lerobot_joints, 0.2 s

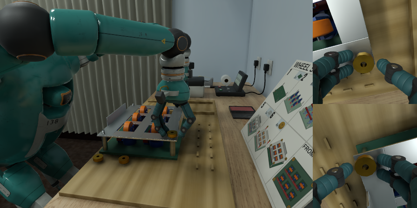R joints 128 54 -92 77 106 -83 -117, 604 -134 846, -1 0 -100, -97 23 1, 33, tips 0 -26 145, 12 24 147, -12 24 146. L joints 136 55 -105 80 -67 76 120, 603 145 848, 1 0 -100, 30 95 0, 32, tips 0 25 145, 12 -24 146, -12 -24 146. Torso joints 333. Base. Camera 680 -649 1083, -22 93 -29, 98 22 -4
{"right_j1.pos": 128.2, "right_j2.pos": 53.6, "right_j3.pos": -92.1, "right_j4.pos": 77.4, "right_j5.pos": 106.5, "right_j6.pos": -83.4, "right_j7.pos": -116.9, "right_grip.pos": 26, "right_thumb_x.pos": 0.0, "right_thumb_y.pos": -25.5, "right_thumb_z.pos": 145.1, "right_index_x.pos": 11.5, "right_index_y.pos": 24.5, "right_index_z.pos": 146.9, "right_middle_x.pos": -11.5, "right_middle_y.pos": 23.9, "right_middle_z.pos": 146.2, "left_j1.pos": 135.9, "left_j2.pos": 55.0, "left_j3.pos": -104.8, "left_j4.pos": 80.2, "left_j5.pos": -67.1, "left_j6.pos": 76.1, "left_j7.pos": 120.2, "left_grip.pos": 25, "left_thumb_x.pos": 0.0, "left_thumb_y.pos": 25.2, "left_thumb_z.pos": 145.2, "left_index_x.pos": 11.5, "left_index_y.pos": -24.0, "left_index_z.pos": 146.4, "left_middle_x.pos": -11.5, "left_middle_y.pos": -23.7, "left_middle_z.pos": 146.1, "t1.pos": 332.9, "forward.pos": 0.0, "left.pos": 0.0, "turn_left.pos": 0.0}

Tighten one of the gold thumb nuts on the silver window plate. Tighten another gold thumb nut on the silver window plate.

{"right_j1.pos": 127.0, "right_j2.pos": 53.2, "right_j3.pos": -90.2, "right_j4.pos": 77.2, "right_j5.pos": 105.0, "right_j6.pos": -84.6, "right_j7.pos": -143.1, "right_grip.pos": 20, "right_thumb_x.pos": 0.0, "right_thumb_y.pos": -21.5, "right_thumb_z.pos": 145.1, "right_index_x.pos": 11.5, "right_index_y.pos": 19.5, "right_index_z.pos": 145.9, "right_middle_x.pos": -11.5, "right_middle_y.pos": 19.9, "right_middle_z.pos": 146.2, "left_j1.pos": 137.9, "left_j2.pos": 54.1, "left_j3.pos": -109.0, "left_j4.pos": 79.6, "left_j5.pos": -64.0, "left_j6.pos": 74.1, "left_j7.pos": 145.7, "left_grip.pos": 19, "left_thumb_x.pos": 0.0, "left_thumb_y.pos": 21.2, "left_thumb_z.pos": 145.2, "left_index_x.pos": 11.5, "left_index_y.pos": -19.0, "left_index_z.pos": 146.4, "left_middle_x.pos": -11.5, "left_middle_y.pos": -19.7, "left_middle_z.pos": 146.1, "t1.pos": 334.3, "forward.pos": 0.1, "left.pos": 0.0, "turn_left.pos": 0.0}
